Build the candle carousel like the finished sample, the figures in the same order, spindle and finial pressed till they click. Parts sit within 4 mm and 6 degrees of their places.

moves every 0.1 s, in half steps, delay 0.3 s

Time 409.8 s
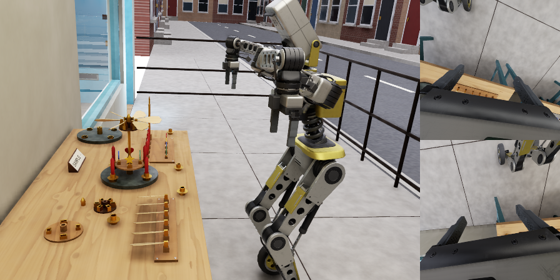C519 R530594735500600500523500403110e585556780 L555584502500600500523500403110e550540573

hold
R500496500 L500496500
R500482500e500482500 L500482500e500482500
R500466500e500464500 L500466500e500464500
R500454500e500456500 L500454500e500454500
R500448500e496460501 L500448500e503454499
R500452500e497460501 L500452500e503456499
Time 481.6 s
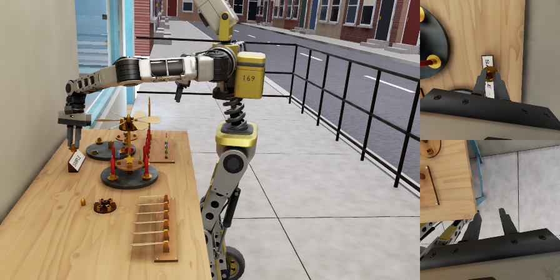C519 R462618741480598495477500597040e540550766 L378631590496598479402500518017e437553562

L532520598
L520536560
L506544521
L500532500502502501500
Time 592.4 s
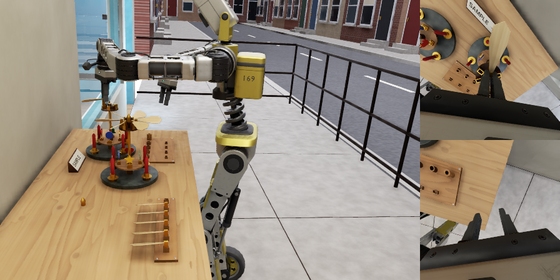C519 R446618720483598488441500581040e513551768 L397596630496600497440500580005e435550569

L500510500
L500510500
L500510500
hold
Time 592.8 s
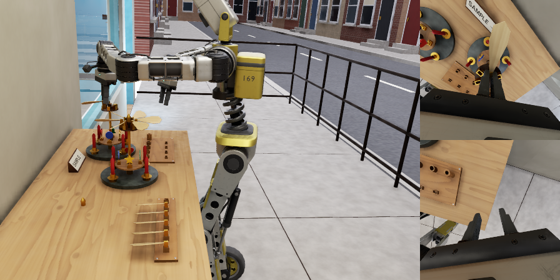C519 R446618720484598488441500581040e513551768 L397598630496600497440500580005e435552569

hold
L500500500
hold
hold
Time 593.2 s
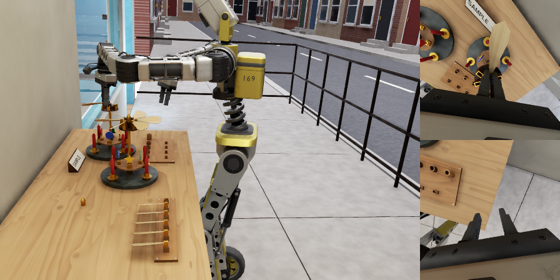C519 R446618720483598488441500581040e513551768 L397600630496600497440500580005e435552569

hold
L500500500500500500510
L500500500500500500505
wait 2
L500490500
L500464500
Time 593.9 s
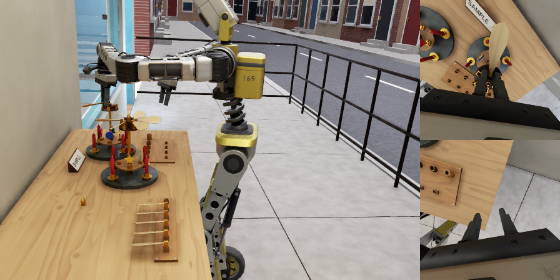C519 R446618720484598488441500581040e513551768 L397600630496600497440500580010e435552569

L508448484500504500510
L522456442500508500500
L534472402501508498500
L541486381501510498500
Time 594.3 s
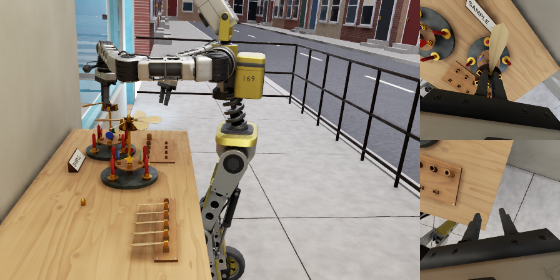C519 R446618720484598488441500581040e513551768 L397598630496600497440500580010e435551569

L544496378501510498500
L544500378501510498500
L545500376501510498500
L546500376499510497500
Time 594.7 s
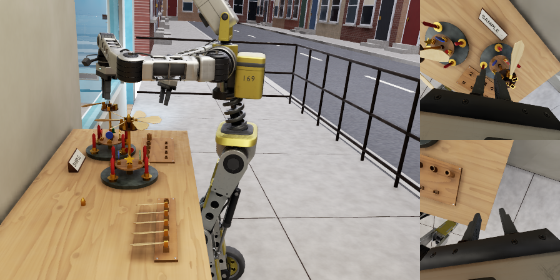C519 R446618719483598488441500581040e513551768 L403589612496600498446500584020e441549552

L550500378499510497500
L555502381501510498500
L560502385501510498500
L567500390499510497500
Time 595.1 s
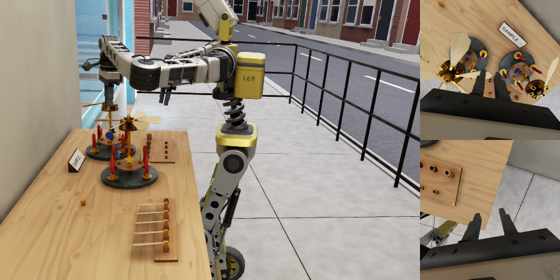C519 R446618720484598488441500581040e513551768 L413589585496600498452500588020e457550529

L574500394499510497500
L582500397500510500500
L587500401500510500500
L591500406499508497500e636490491
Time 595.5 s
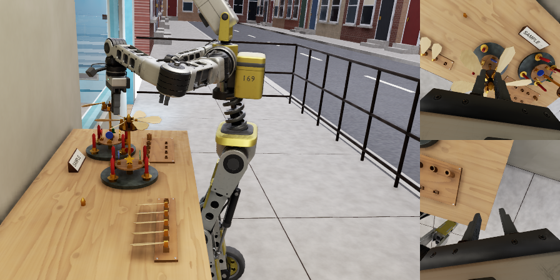C519 R446618720484598488441500581040e513551768 L424590563497600499458500591020e481549514

L592500409499508497500e633498505
L594502410501510498500e631500519
L594512411501512498500e623498529
L592528415499512497500e610498537
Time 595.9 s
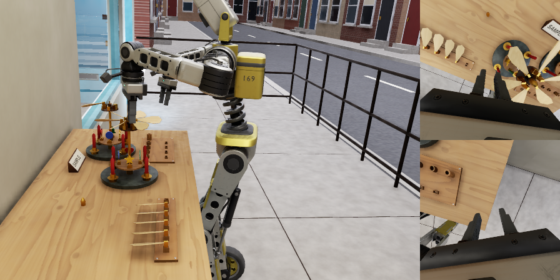C519 R446618720484598488441500581040e513551768 L445589539497600499466500594020e510546509

L581552422499512497500e595502539
L566580438501512498500e563504532
L545604456501512498500e540508520
Re500498500 L525620477499512497500e511512506
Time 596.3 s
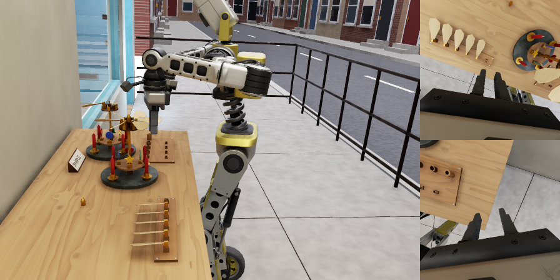C519 R446618720483598488441500581040e513551768 L465592520498600500473500596020e537546515

L510624491498510499500e488512492
Re500498500 L501624498498510499500e475516485
L500610500500508500500e469518485
L500584500500506500500e473512487
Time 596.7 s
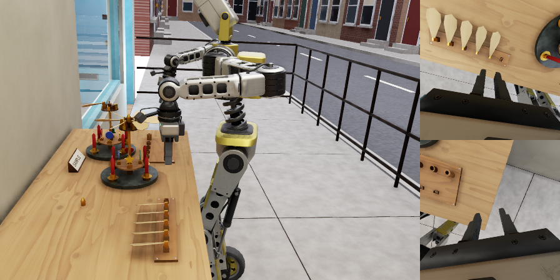C519 R446618720483598488441500581040e513551768 L475610510499600500481499598020e546548520

L500554500e480510491
L499524502
hold
L502500501
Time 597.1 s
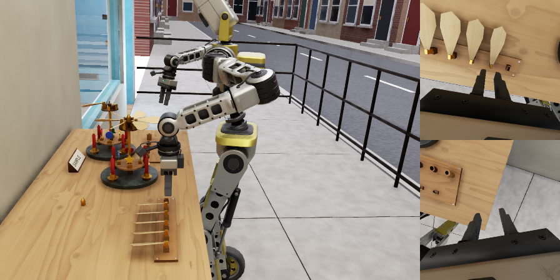C519 R446618720483598488441500581040e513550768 L476637510500600500488500599020e540551517

hold
hold
hold
L502514501
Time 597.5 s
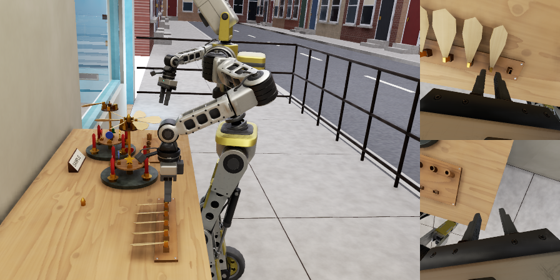C519 R446618720484598488441500581040e512550768 L476640510500600500488500599020e539552516

L501528503
L499530502
L500522500
L500512500
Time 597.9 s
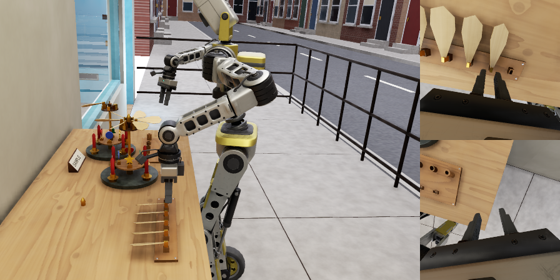C519 R446618720483598488441500581040e512550768 L476643510500600500488500599020e539552516

L500502500500500500480
L500500500
hold
hold
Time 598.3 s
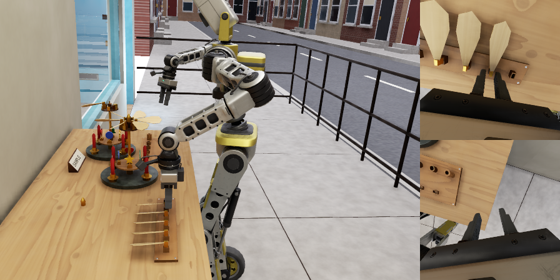C519 R446618720483598488441500581040e512550768 L476647510500600500488500599020e537553515

L500496500
L498476499
L498450499e522496510
L498418499500504500500e535488514
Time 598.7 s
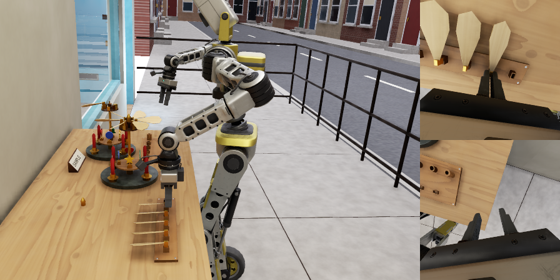C519 R446618720483598488441500581040e512550768 L476646510500600500488500599005e537553515

L498394499499508502500e538480517
Re500498500 L499380502500508500500e534480518
Re500500500 L499374502502508501500e526482515
Re500504500 L494372506502510501500e514486509
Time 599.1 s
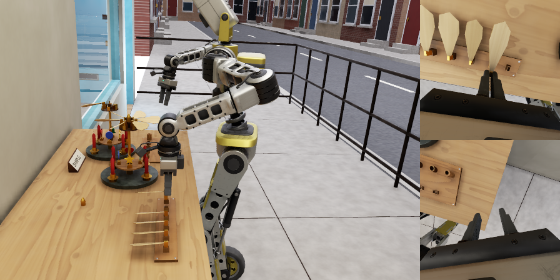C519 R446618720483598488441500581040e513551768 L475636510500600500489500599005e541551517

L484374516500512500500e498488499
L465386535500512500500e472492484
Re499496502 L446404553500512500500e445494471
L427432570500514500500e420496462
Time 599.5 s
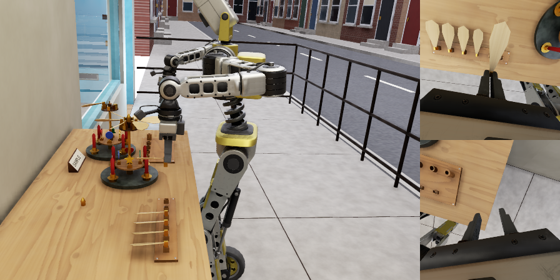C519 R446618720484598488441500581040e513551768 L475606511498600500497500600005e547547520

L415456583502514501500e397498461
L406478590502512501500e377502464
L405494592502510501500
L405498592501508503500
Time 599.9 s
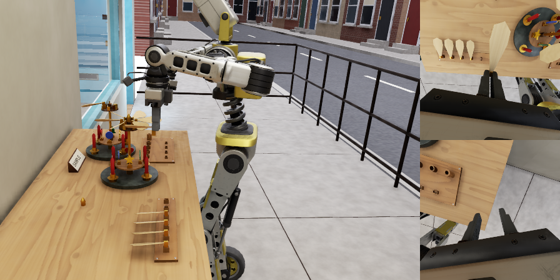C519 R446618720484598488441500581040e512550768 L462588523498600500506501600005e536546515

L409500594501508503500
L412500597501510503500
L415500600499510502500
L422500604499510502500
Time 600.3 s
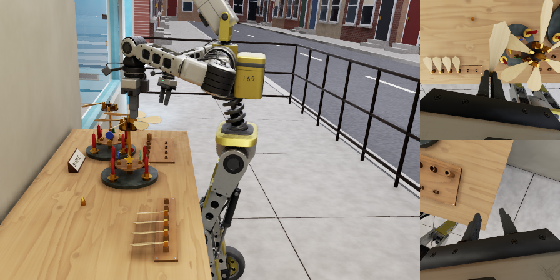C519 R446618720483598488441500581040e513551768 L444586540498600500513500599005e509546509

L427500608501510503500e379508550
L434500613501510503500e388502561
L442500615501510503500e396500570
L449500618501510503500
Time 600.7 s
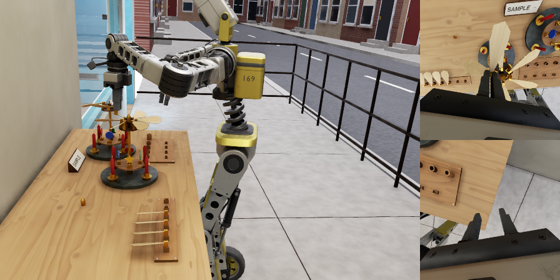C519 R446618720483598488441500581040e513551768 L424586565497600500521500598005e479549515

L452500621501510503500
L456500622501510503500
L458500623501510503500
L458500623502510501500
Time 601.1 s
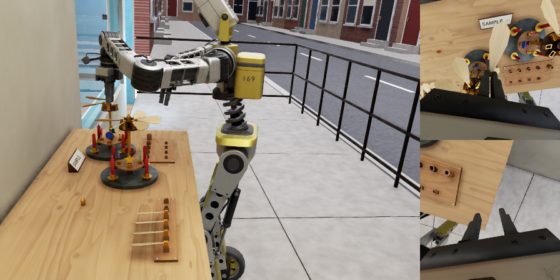C519 R446618720484598488441500581040e513551768 L412586590496600501528500596005e456550530

L456504622502510501500
L458510617501510503500
L464518604501510503500
L478534564
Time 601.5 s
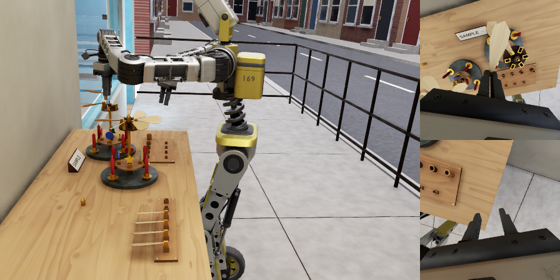C519 R446618720483598488441500581040e513551768 L404586613496600502534500594005e441549552

L491546520499504502500
L498534499
hold
hold
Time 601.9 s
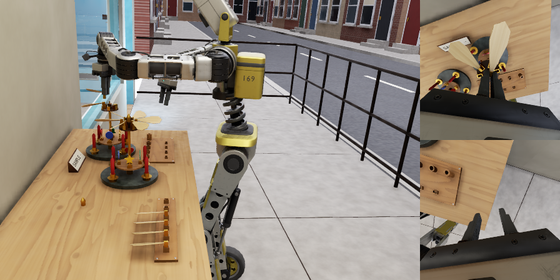C519 R446618720483598488441500581040e513551768 L397591635495600502539500592005e434550572

hold
hold
hold
hold
hold
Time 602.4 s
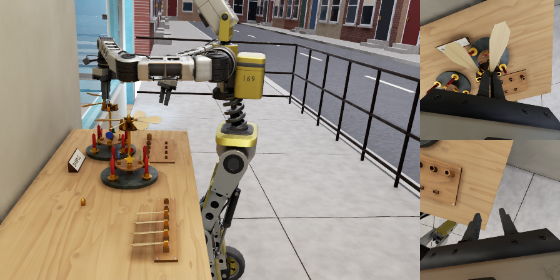C519 R446618720483598488441500581040e513551768 L396594635495600502540500592005e434552572

L500504500502500501500
L500510500
L500512500
L501512498
L500510500
L500510500
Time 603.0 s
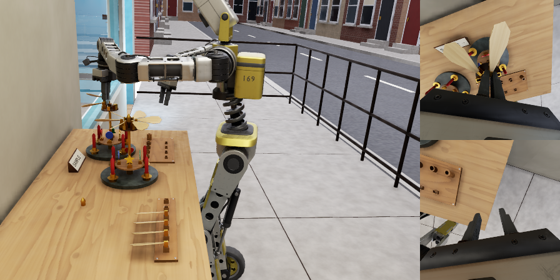C519 R446618720483598488441500581040e513551768 L397595635495600503540500591005e434552571

L500510500
L500510500
L500510500
L500510500
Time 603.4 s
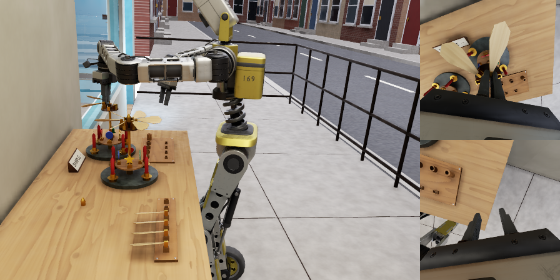C519 R446618720483598488441500581040e513551768 L397598635495600503540500591005e435553571

L500508500
hold
hold
L500500500
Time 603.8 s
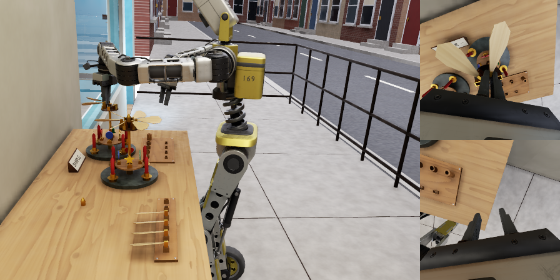C519 R446618720483598488441500581040e513551768 L397599635494600503540500592005e435554571

hold
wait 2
L500500500500500500510
L500500500500500500505
hold
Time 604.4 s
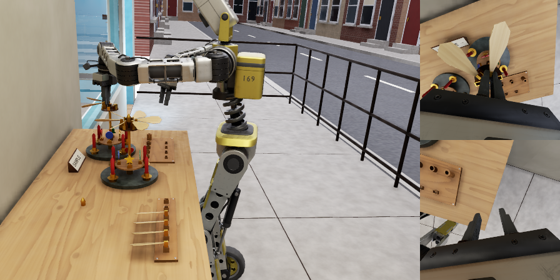C519 R446618720484598488441500581040e513551768 L397599635495600503540500592005e435554571

hold
L500490500
L501466498
L508448482500498500510
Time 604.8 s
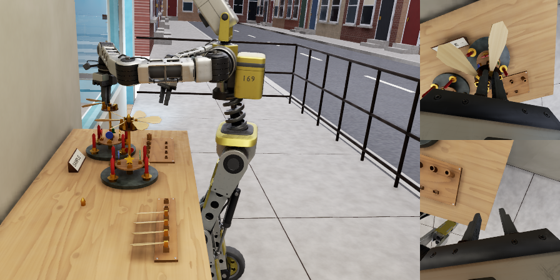C519 R446618720484598488441500581040e513551768 L397599635495600503540500592010e435554571

L521454439501494498500
L532472399501490498500
L538488378499490497500
L541496374499490497500
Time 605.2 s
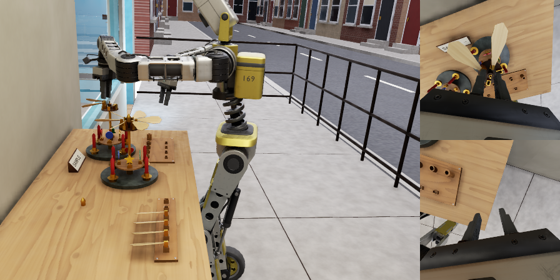C519 R446618720483598488441500581040e513551768 L398592632495600503539500592020e435551570

L541500374499490497500
L541502374499490497500
L541502373498492499500
L545500376500492500500
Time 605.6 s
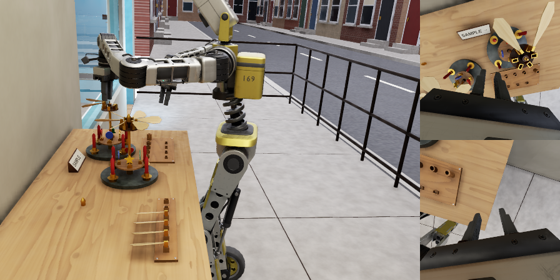C519 R446618720484598488441500581040e513551768 L406589606495600502532499595020e443551547

L548500377501490498500
L551500380499490497500
L555502381499490497500
L562500386499490497500
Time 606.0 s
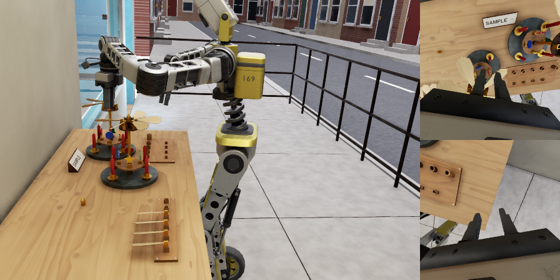C519 R446618720484598488441500581040e513551768 L415589579495600502526499597020e460552526

L570500389499490497500
L575500392499492497500
L580500396498492499500
L585500400500490500500e628484497
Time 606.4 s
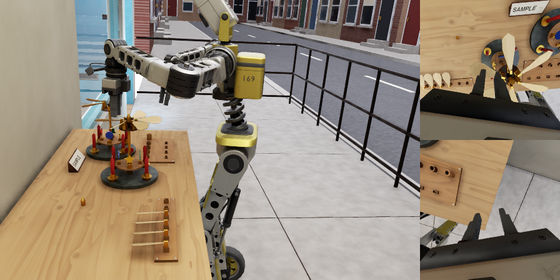C519 R446618720484598488441500581040e513551768 L428589553497600501518499598020e484550513

L589500401501490498500e624488508
L588500403501490498500e614492518
L588502403499490497500
L587512405499490497500
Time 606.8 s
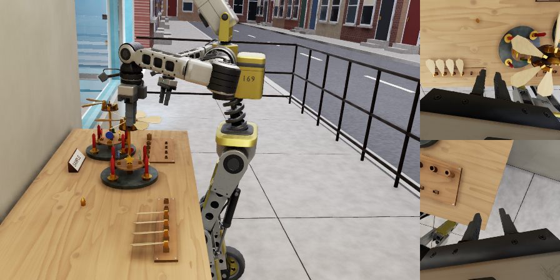C519 R446618720484598488441500581040e513551768 L446589531497600501512499599020e512545509

L587528407499490497500
L578550415499488497500e564506528
L561580432499488497500
L541604453498488499500
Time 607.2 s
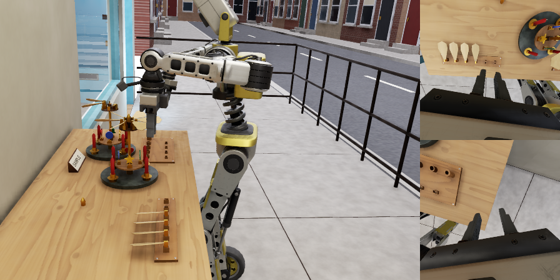C519 R446618720484598488441500581040e513551768 L465591511498600501504499600020e535543515

L524620474498488499500e500518500
L510626491500490500500e486526491
L501624498500492500500e474524485
L499610502498492499500e468518483
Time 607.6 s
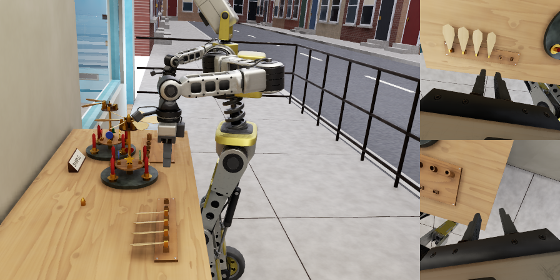C519 R446618720484598488441500581040e512550768 L477610497499600501495499600020e545544519

Re503506499 L499584502e473516487
L500554500500498500500e480510491
L500524500e492508497
L500506500e500504500
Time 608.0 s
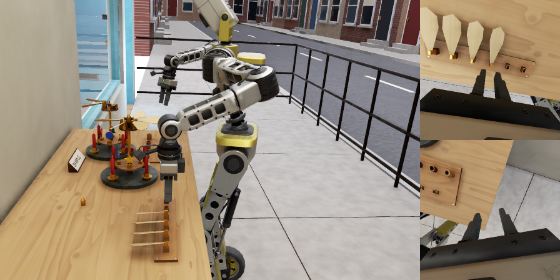C519 R446618720483598488441500581040e513551768 L477633497500600501489499599020e540549517

hold
hold
hold
L501516503
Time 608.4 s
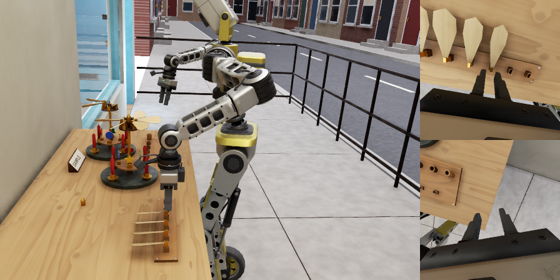C519 R446618720483598488441500581040e513551768 L477640497500600501489499599020e538551515

L501530504498500499500
L501530503
L502522501
L500512500
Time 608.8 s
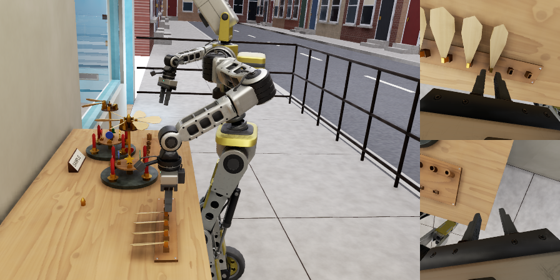C519 R446618720483598488441500581040e513551768 L477643497500600500489500599020e537551515

L500502500500500500480
hold
L500500500
hold
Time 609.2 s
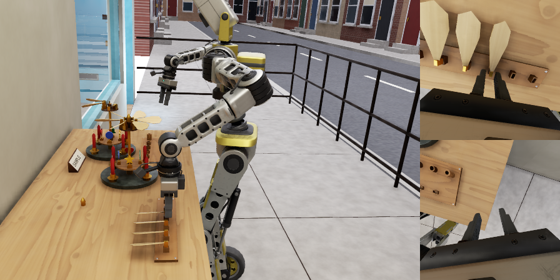C519 R446618720483598488441500581040e513551768 L477647497500600500489500599020e535552514

L500496500
L497476501
L497450501e521490507
L497420501500508500500e532488513
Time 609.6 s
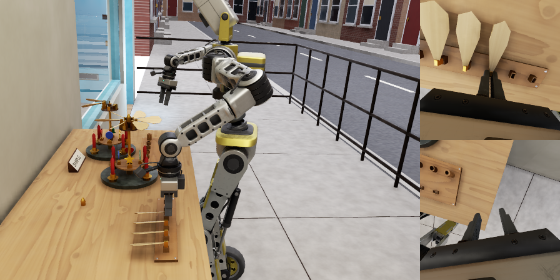C519 R446618720483598488441500581040e513551768 L477646497500600500489500599005e535552514

Re498498499 L498398499500518500500e535482516
Re502498501 L498382499502522501500e530476517
L499376502502526501500e526478515
L499372508500528500500e523478514
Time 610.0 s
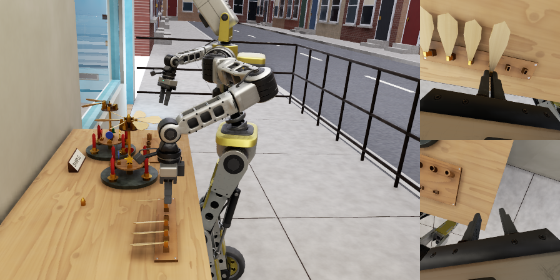C519 R446618720483598488441500581040e513551768 L477633498500600499493500600005e539550516

Re498498499 L495376520500530500500e512484508
L487386544502534501500e501486503
L479402569502536501500e491486497
L472430596500534500500e486498491
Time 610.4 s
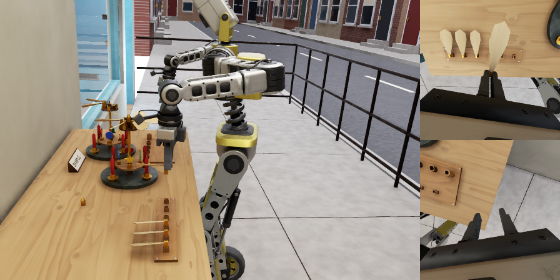C519 R446618720484598488441500581040e513551768 L477606499499600499512501599005e545545520

L466456613502534501500
L463478621502532501500
L462492624502528501500
L463500627502526501500e426506468
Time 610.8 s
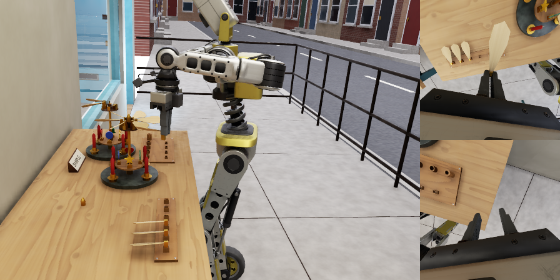C519 R446618720483598488441500581040e513551768 L472588515498600499537501593005e545543519

L462502629504526501500e403510467
L459502626502528501500e376514468
L455502624503528499500
L450500622502526501500
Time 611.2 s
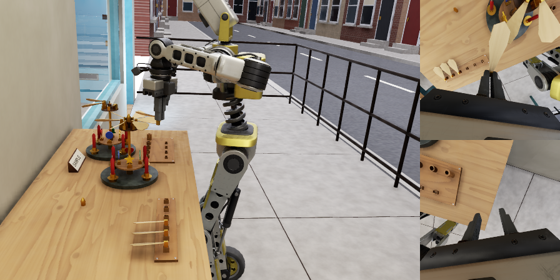C519 R446618720483598488441500581040e513551768 L465586538498600500553501585005e533543514

L446500621504526501500
L439500617504528501500
L434500613502528501500
L429500609502528501500
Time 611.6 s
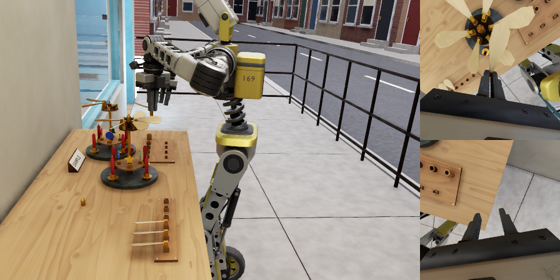C519 R446618720484598488441500581040e513551768 L454586568498600501571501570005e502546509

L423500607502526501500e375510586
L418500603501526503500e399488586
L415500600501528503500e415482587
L416500598501528503500
